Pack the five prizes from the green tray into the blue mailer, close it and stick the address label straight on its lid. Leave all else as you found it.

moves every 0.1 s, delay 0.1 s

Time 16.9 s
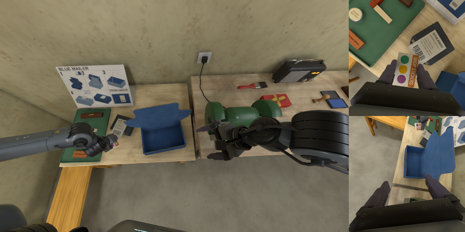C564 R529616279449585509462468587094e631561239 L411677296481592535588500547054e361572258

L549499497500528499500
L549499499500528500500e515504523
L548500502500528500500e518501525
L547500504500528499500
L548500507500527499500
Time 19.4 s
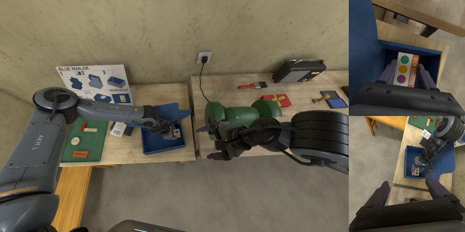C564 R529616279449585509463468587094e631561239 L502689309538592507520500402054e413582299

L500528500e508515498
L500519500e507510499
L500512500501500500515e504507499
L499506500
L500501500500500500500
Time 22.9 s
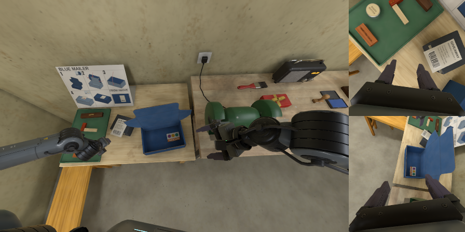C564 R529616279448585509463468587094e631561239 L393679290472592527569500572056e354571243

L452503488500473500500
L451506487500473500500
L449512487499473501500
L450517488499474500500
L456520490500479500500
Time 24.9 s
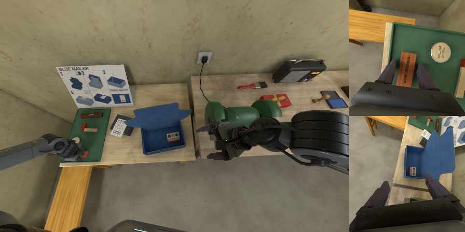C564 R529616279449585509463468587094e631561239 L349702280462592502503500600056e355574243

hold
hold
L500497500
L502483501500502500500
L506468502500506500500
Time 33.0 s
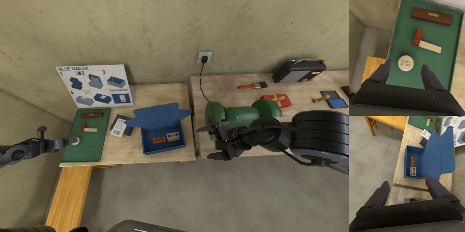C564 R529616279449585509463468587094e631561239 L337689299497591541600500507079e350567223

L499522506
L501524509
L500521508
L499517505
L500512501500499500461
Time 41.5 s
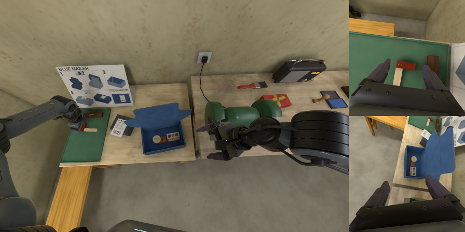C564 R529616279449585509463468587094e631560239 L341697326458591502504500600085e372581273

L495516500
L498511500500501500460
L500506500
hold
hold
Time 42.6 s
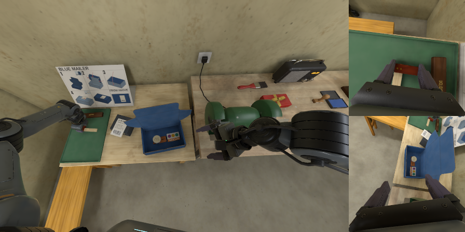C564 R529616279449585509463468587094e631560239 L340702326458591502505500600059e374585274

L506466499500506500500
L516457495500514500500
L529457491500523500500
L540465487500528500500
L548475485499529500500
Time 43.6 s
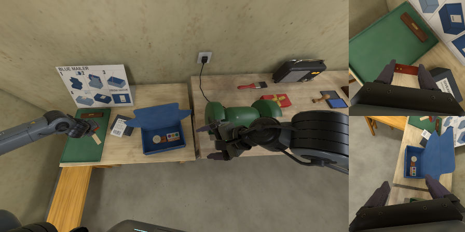C564 R529616279449585509463468587094e631560239 L384676312475590535581500559059e355570246

L560500480500528500500
L561500480500529500500
L560500479499529499500
L560500480500528499500
L560500481500528500500
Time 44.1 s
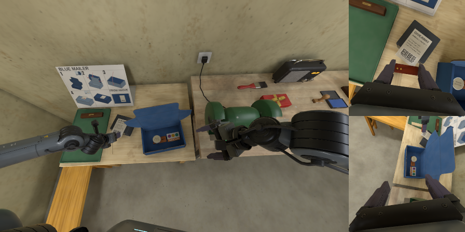C564 R529616279449585509463468587094e631560239 L418676301496590543600500508059e357572250

L561500485500529500500
L562500491500529499500e520507535
L561500498499528499500
L561500505499529500500
L561501510500529500500
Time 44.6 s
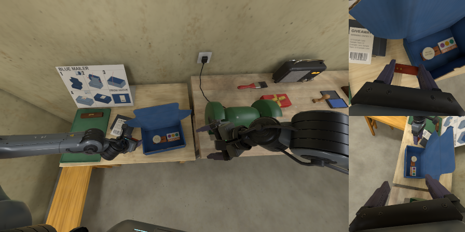C564 R529616279449585509462468587094e631560239 L452676297519591537588501453059e369577271

L561501514500528500500
L561500515500528500500e543501540
L560500515500528499500e545498535
L559500515500528500500
L559500515500528500500
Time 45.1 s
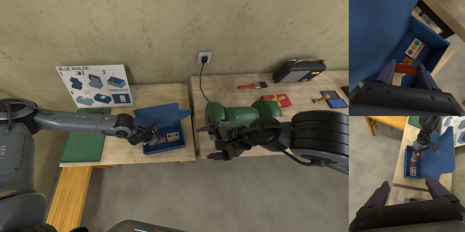C564 R529616279449585509462468587094e631560239 L483677305535591524555501417059e388578288

L556500513499526500500
L548500511499523499500
L528500507500514499500
hold
hold
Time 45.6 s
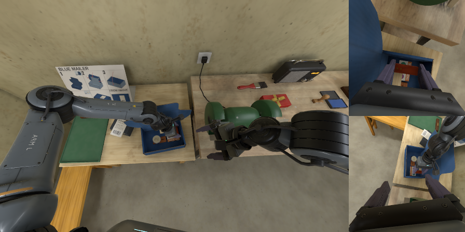C564 R529616279449585509463468587094e631560239 L506677310542591508519500402059e412578299

L499500500
L500502500
L500514500
L500528500
L500535499
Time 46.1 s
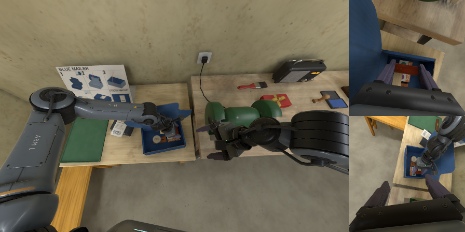C564 R529616279449585509463468587094e631560239 L506682310542590508520500402059e412580299

L500536500e510519498
L500531500
L499524501
L499516500
L500511500500500501515
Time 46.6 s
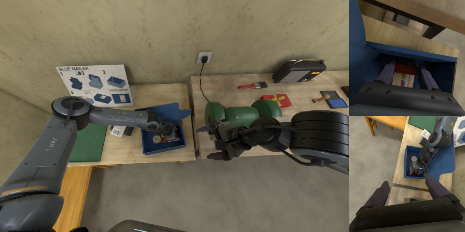C564 R529616279449585509463468587094e631560239 L506698310542590508520500402059e417590298

L500506500
hold
hold
hold
hold
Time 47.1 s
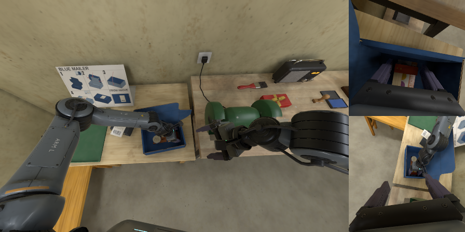C564 R529616279449585509463468587094e631560239 L506700310541591508520500402074e418592297

L500497500
L500481500
L499463500
L494454500500496500500
L487455497500492500497
L472469493500485500500e467481493
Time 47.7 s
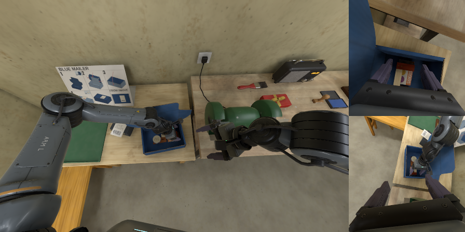C564 R529616279448585509463468587094e631560239 L505686310541591510522500402074e412584298

L457484490500477500500e459490486
L449494488500473499500e456498479
L447499487500472499497
L447501487500472500500
L446501487500471501500
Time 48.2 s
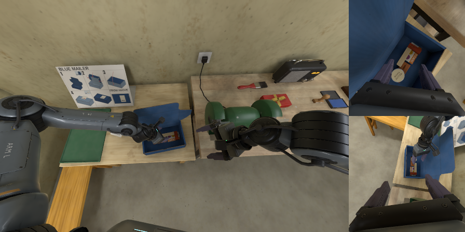C564 R529616279448585509463468587094e631560239 L482677305534590526561500421068e390579289

L446501487500471500500
L446501487500472500496
L446500489501472500500e471494470
L447500494501471500500e475494471
L447501501500471500500e481495473
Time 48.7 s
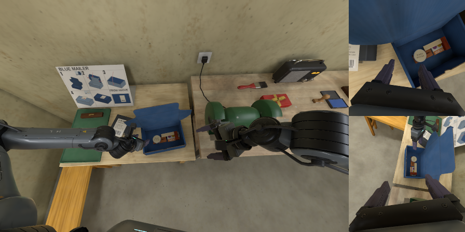C564 R529616279448585509463468587094e631560239 L452677298515590541594500465064e371578272

L449502507500472501500
L450501516500472501500
L451501523500471500500
L452501527500471501500
L453501529500471501497
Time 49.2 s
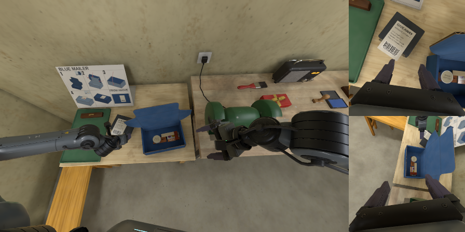C564 R529616279448585509463468587094e631560239 L420678305489590542597500526064e363575261

L454501531501471501500e504497509
L453501530500472501500e505497510
L454501530500472500500e508498511
L454501529500471500500
L455500529500471501500
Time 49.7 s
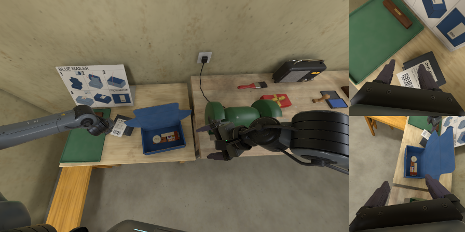C564 R529616279449585509463468587094e631560239 L396678320469590532572500569061e365574265

L455501528500471501500
L454503529501472501500
L454505529501473501500
L459509526500476500500
L464513523500480500500e528509526
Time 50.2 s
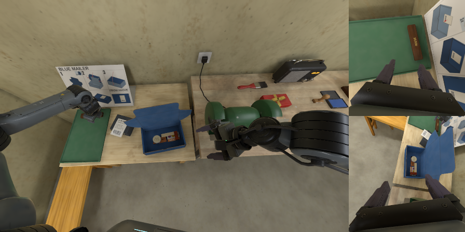C564 R529616279449585509463468587094e631560239 L370680337456589511525500597061e373577275

L468515521500484501500
L474513519501488501500
L479515514501491500500
L483512511500494500500
L492506507500498501500
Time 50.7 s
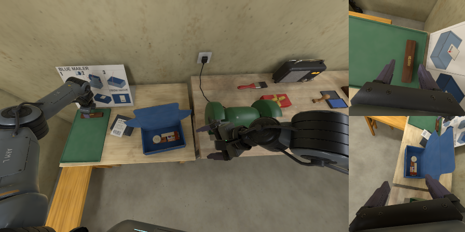C564 R529616279449585509463468587094e631560239 L353688348456590497493500600061e393588289

hold
hold
hold
L497511500500500500500
L494522499
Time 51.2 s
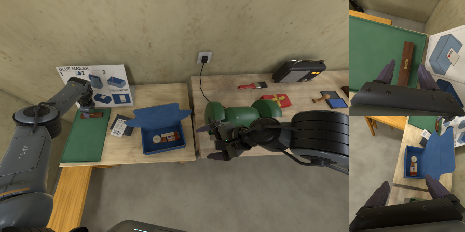C564 R529616279449585509463468587094e631560239 L352689349455589497492500600061e397591290

L494524497e535532504
L493517500e531529500
L496512503e520523496
L499511502e506511496
L500510500501500500460e497500499
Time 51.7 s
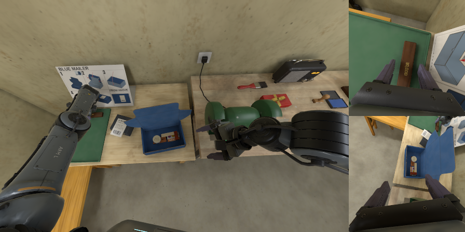C564 R529616279449585509463468587094e631560239 L349700349455589497492500600061e409604289

L498506499e496497501
Le498498501
hold
hold
hold
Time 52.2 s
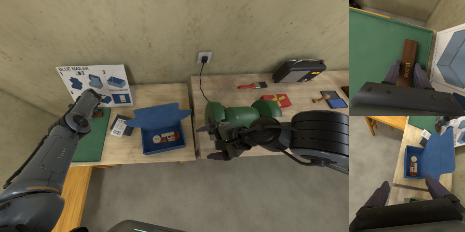C564 R529616279449585509463468587094e631560239 L349702348455589497492499600036e408604289

L499498499
L499486498499501500500
L502472498499504500500
L507467498500508500500
L513471494500512500500e453456486
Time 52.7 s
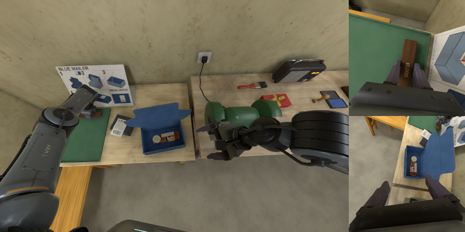C564 R529616279448585509463468587094e631560239 L349694348455589499497499600035e393585289

L515476490499513499500e460470480
L515476489499515499500e463479476
L523477484500520500500e460481467
L533479477500525500500e461483462
L540485472500528500500e467486463
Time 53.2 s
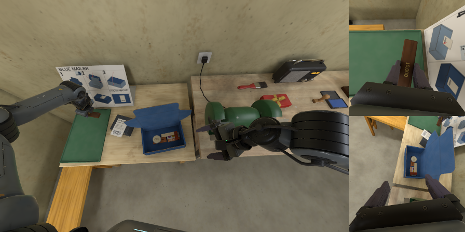C564 R529616279448585509463468587094e631560239 L358681342456589511524500597035e375574277

L542492469500528500500
L545499467499527499500
L546501466499528499500
L547501465499528500500
L547501464499528500500
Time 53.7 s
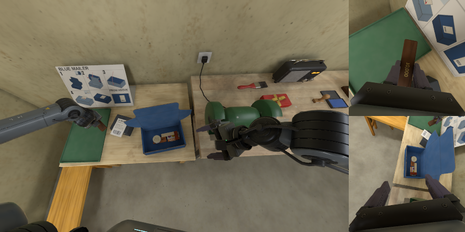C564 R529616279448585509463468587094e631560239 L384676323469589534574500567035e360570257

L547501465500528499500
L547501465500527499500
L547501464500527499500
L548500465500528499500
L547500464499528500500
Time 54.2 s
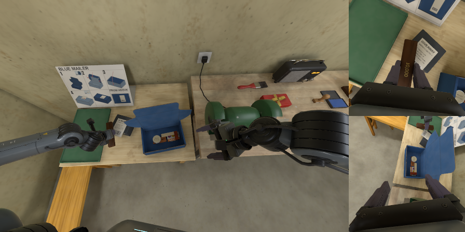C564 R529616279449585509463468587094e631560239 L408676305488589544597500525035e356571248

L547500464500528500500
L548500467500528499500
L547501471500528499500e504509506
L548501482500528500500e508513517
L549501492499528500500e514513530
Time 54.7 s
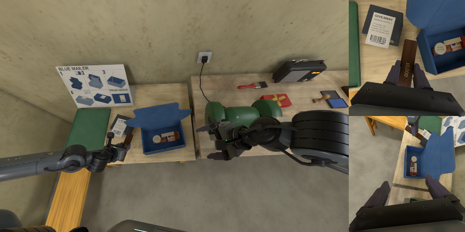C564 R529616279449585509462468587094e631560239 L437676285515589543594501466035e357576250

L550500505499528500500e520510541
L549501516500528500500e528509545
L549501524500528500500e532505547
L549501527499528500500e536502546
L549500529499528500500e539500543
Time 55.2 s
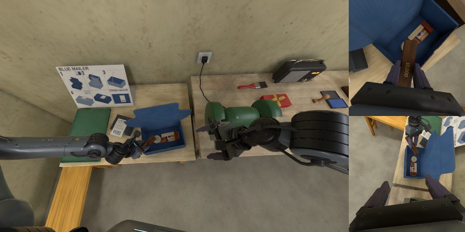C564 R529616279449585509463468587094e631560239 L465677292535589529563501422035e373580274

L548500529500527500500e541498539
L545500527500525500500e540497534
L538500522500521499500e537498526
L522500513500513499500e522499514
hold
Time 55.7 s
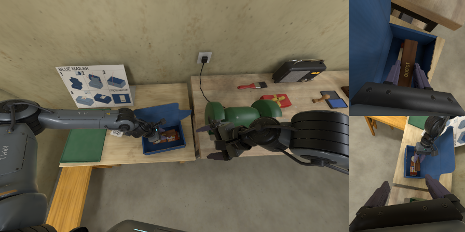C564 R529616279449585509462468587094e631560239 L487677305543589511524500403035e391580290

L499500500
hold
L500503500
L499517500
L500532499
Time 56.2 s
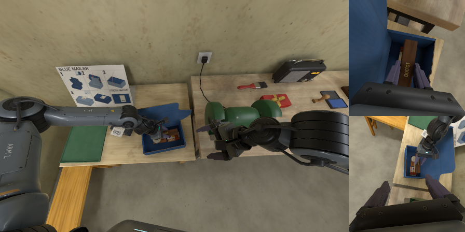C564 R529616279449585509463468587094e631560239 L489678307544589509520500402035e393580290

L500536499
L500532500
L499523501
L499514500500500501515
L499507500
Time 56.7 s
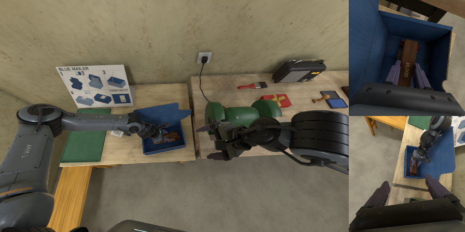C564 R529616279449585509463468587094e631560239 L489695306544589509520500402035e397590290

hold
L500501500
hold
hold
L500497500
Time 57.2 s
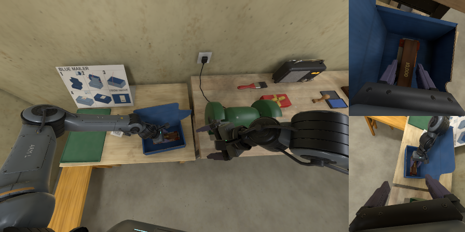C564 R529616279449585509463468587094e631561239 L489696306543590509520500402050e397590290

L500482500
L499465500500500499497
L492458496
L484458490500500500500e476473492
L472467484
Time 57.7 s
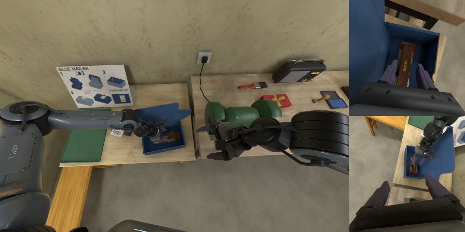C564 R529616279448585509463468587094e631560239 L487681305544589509520500402050e392583289

L463478478500500501486
L462485476
L467489480
L481494488
hold
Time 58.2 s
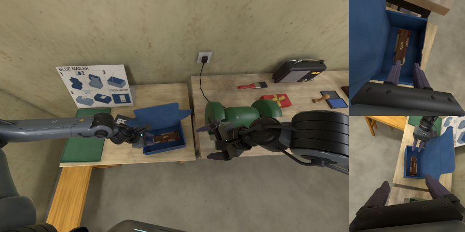C564 R529616279448585509463468587094e631560239 L468670294544590510520501402034e372574274

hold
hold
L499500500 B500499501
B497493506
B491481514
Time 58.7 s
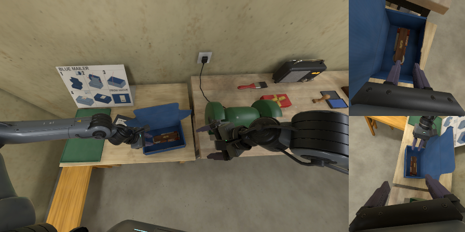C564 R529616279448585509463468587094e631560239 L468670294543590510520501402034e372574274

B485468524
B481457531
B479450536
B478448538
B479450537
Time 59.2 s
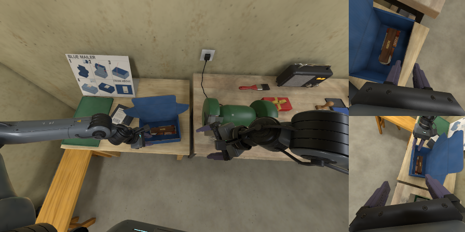C564 R529616279449585509462468587094e631560239 L468670294544590509520500402034e371574274

B481456533
L500500501 B485465526
B490477517
B496491507
hold
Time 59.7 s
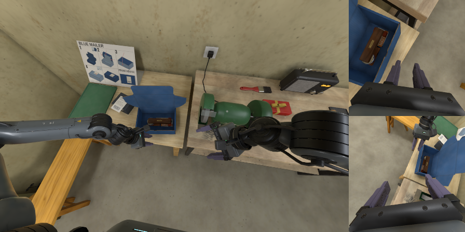C564 R529616279449585509462468587094e631560239 L468670294544589509520500402034e371574275

hold
hold
hold
hold
R497505516498503498483 L487493512500501500500
R494510532497506495463 L474486524500503499500
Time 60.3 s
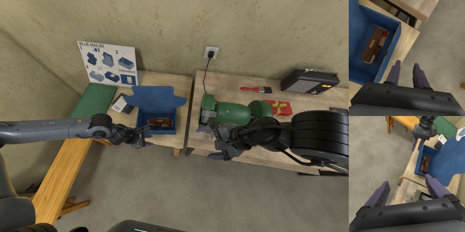C564 R529616280449586509463468587094e630560242 L467670294544590509520500402034e370573273

R491513541496507494500 L466482532500503499500
R492514543496508494460 L466482532500503499500
R491514545496508493470 L466482534500504500500
R491513545496508493477 L465482533500504500500
R491513545496508493500 L465481533500504499500
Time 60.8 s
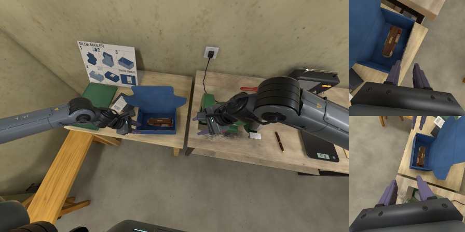C564 R525623301459591508472479594044e617560258 L451661310545589507514500401034e364568265

R491514545496508493500e461489529 L465482533500503499500
R491514545496508494500e459488526 L465481534500503500500
R492513546497508494500 L465481533500504500500
R492514545496508494500e452492522 L466482533500504499500e506490510
R492514545496508493500e446489520 L466483534500503499500
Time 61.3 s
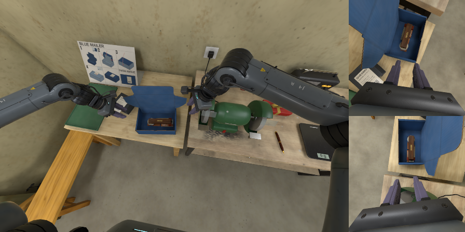C564 R520632328473596505486491599035e589555276 L429649331547588503506500400034e364563265

R493516545497508493500 L470487538500503500500
R493519542497508494500e435503514 L476494540500504500500
R496520536497507494500e432509509 L491505538500504500500
R498518530498506495500e435514503 L504513532500503500500
R499510518 L506512518
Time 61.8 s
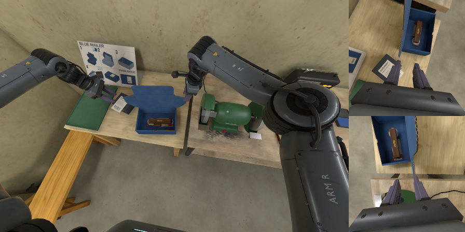C564 R516642350485599500500500600035e553559283 L418646352549587499499500400034e378561281

L502505505
hold
hold
hold
hold
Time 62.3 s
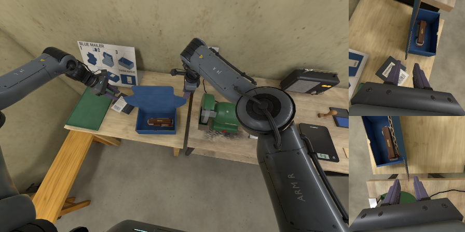C564 R516643353486599500501500600035e550559283 L419648354548588499499500400034e379562282

R499510501 L506509501
R498520501 L511517501
R498523500 L511520500
R498520501 L510517501
R497517501 L509515500
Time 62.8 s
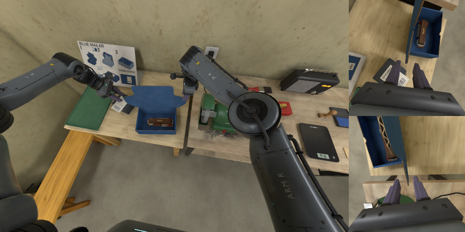C564 R515652353486599500501500600035e546566282 L424656355548588499499500400034e382566284

R498514500500500500465 L507513499500500500466
R498509500 L504508499
hold
L500500501
hold
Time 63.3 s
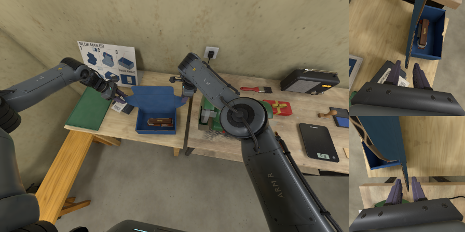C564 R515656354486599500501500600020e544569282 L426660355548588499499500400031e383568285

hold
hold
hold
R501500499500501500500 L500501499500499500500
R501500497500506500500 L500501496500494500500
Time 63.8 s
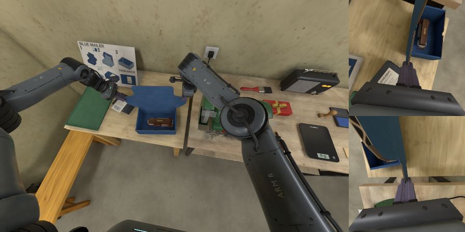C564 R515656354486599500502500600002e545568282 L426659355548588499499500400002e382568285

R500501494500512500500 L501501492500488500500
R499501491500517500500 L501501489500483500500
R498500489500521500500 L502501487500479500500
R497500489499523500500 L504501486500477499500
R496500490499523500500 L505500486500477499500
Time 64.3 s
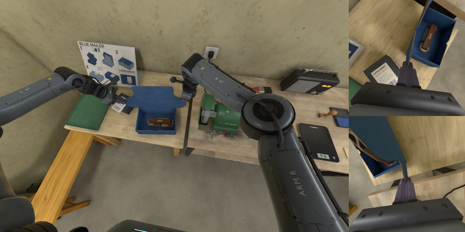C564 R514656350487599505531499595002e555567283 L426659350546588514529501404002e372569275

R496500490499523500500 L506500487500478499500
R495500490499523500500 L508500488500478499500
R494500491499523500500 L508500489500477499500
R493500491499523500500 L509500490500478499500
R492500492499523500500 L510500491500478499500
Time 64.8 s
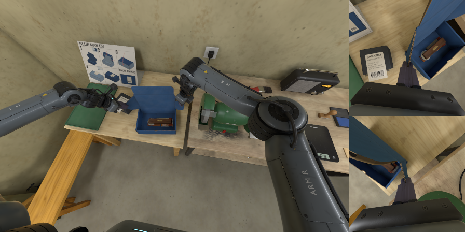C564 R511656344490599511572499570002e563569283 L430659342534588534570501429002e364571264

R491500493499523500500e496498499 L511500492500477499500
R491500494500522500500 L512501492500478499500
R491501493501522500500 L512501492501478499500
R490502492503522501500 L512502492503478499500e507502510
R490503491505522501500 L513504491505479499500
